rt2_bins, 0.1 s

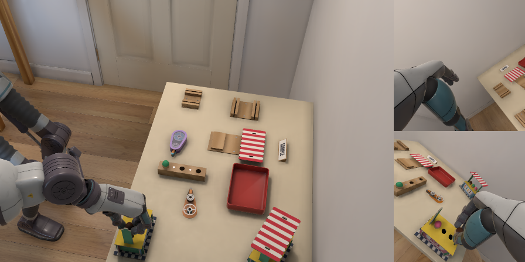R 660 -412 917, 0 -1 -100, 97 25 0, 12, tips 21 41 154, 30 73 155, 6 73 155. L 706 332 1264, 0 0 -100, -100 0 0, 119, tips 22 14 152, 30 -130 154, 6 -130 154. Base. Camera 940 -887 1885, -15 64 -76, 97 25 2

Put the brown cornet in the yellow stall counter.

0 128 128 120 128 128 128 255 128 128 128 128 128 128 128 128 128 128 128 128 128 128 128 0 128 128 128 128 128 128 128 128 128 128 128 128
